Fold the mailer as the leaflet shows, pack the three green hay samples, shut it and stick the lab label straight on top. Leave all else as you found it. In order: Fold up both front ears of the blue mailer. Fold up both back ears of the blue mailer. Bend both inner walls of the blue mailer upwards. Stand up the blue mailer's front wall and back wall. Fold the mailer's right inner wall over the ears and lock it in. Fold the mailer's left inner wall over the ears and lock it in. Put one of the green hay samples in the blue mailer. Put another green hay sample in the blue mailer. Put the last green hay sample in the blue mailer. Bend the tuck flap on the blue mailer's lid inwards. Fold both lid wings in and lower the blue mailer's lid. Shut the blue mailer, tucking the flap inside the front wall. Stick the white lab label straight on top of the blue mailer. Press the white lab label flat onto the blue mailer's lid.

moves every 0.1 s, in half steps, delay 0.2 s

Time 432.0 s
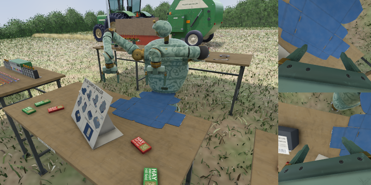C525 R437617555500600500598500478110e433526618 L524603500499600499598501479110e597552504

hold
B497502495
B488506482
R502498502 B478511464
L502494509 B469516449
B462520439
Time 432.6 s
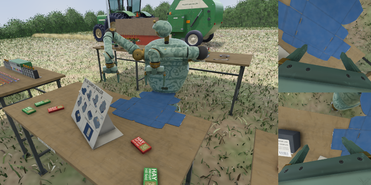C525 R437617561500600500597500475110e435526623 L522603503499600500597501476110e596552505

B459522434
B460522435
B464520441
B471515453
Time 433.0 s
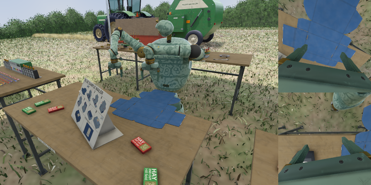C525 R442617599500600500591500458110e449526656 L515602527499600500591501459110e588551513

B480509469
B491504487
hold
L499502496
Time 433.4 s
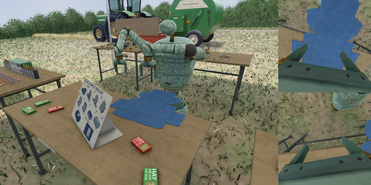C525 R450617623500600499585500447110e466526683 L513602543499600499585500448110e583551521

hold
hold
R427502460467502520460 L454494431483492529460
R349504414434504539460 L408488355469484559460
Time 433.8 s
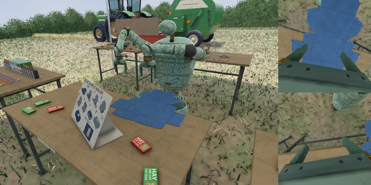C525 R449617622500600500585500447110e467526683 L513603542499600500585501448110e583552521

R318498395422500549460 L400474321459486569460
R323486392421494555500 L413454314449494567460
R343476384421484563500 L432428311436504562460
R374470375426474566500 L449408317425510555468
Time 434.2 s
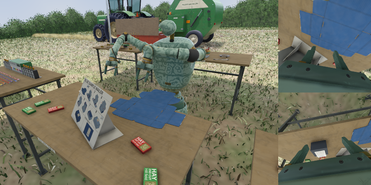C525 R424618608479591464584498446110e462540690 L499600518469593480586519453059e587558517

R427472355435462566460 L468392336416518547500
R478474338443450565460 L483384359408526535500e543514481
R530468324455442566460 L497384393403530522500e545502483
R565462324466440564470 L504392423403534512500
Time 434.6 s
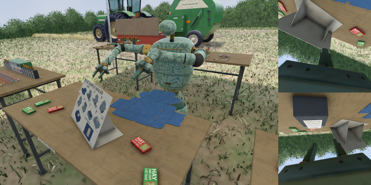C525 R398613577461539416592516465038e452566687 L487579476433547443571518432000e594566513

R596454328476440562500 L511408451404538500500
R618456343485440560500 L516430473406538490500
R633456357490438563500 L522456492408538480500
R642458371495436569500 L526484504412540473500
